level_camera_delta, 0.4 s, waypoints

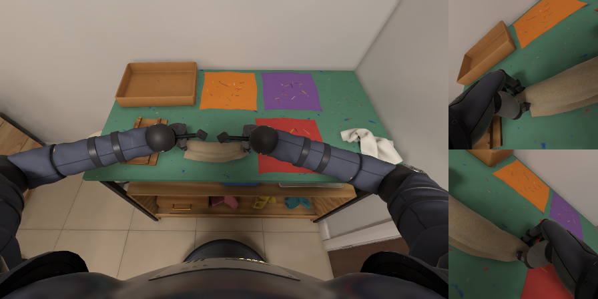R 77 590 377, -5 100 -1, 4 1 100, 3, tips 15 38 124, 21 55 125, 4 56 125, -12 51 122, -28 53 109. L -141 591 384, 5 100 -1, 6 -1 -100, 5, tips 15 -38 123, 21 -55 125, 4 -59 125, -12 -53 121, -27 -55 109. Base. Head 0 58. Camera 1403, 0 85 53, 100 0 0

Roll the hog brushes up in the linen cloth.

R500496500503500500497t501503499i500499500m500499500r500499500l500499500 L500496501503500500497t500499499i500501499m500500500r500499500l500499500 B500500500 E501500
